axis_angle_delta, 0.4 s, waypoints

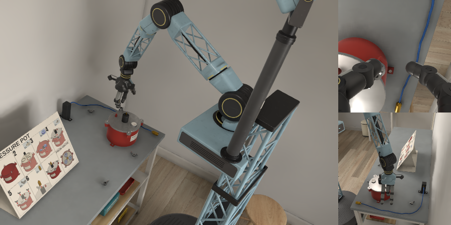R 737 -53 153, 0 0 -100, 31 -95 0, 35, tips 0 -31 176, 30 117 163, 0 27 178, -30 125 157. Camera -314 1270 1355, 39 -72 -58, -77 -60 23

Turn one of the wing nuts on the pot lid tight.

position: -4.1 -2.2 0.0; rotation: 0.01 0.02 -1.00 2.9; gripper: 3.4; thumb: 0.0 0.2 0.0; index: 0.0 0.3 -0.3; middle: 0.0 0.0 0.0; ring: 0.0 0.0 0.0
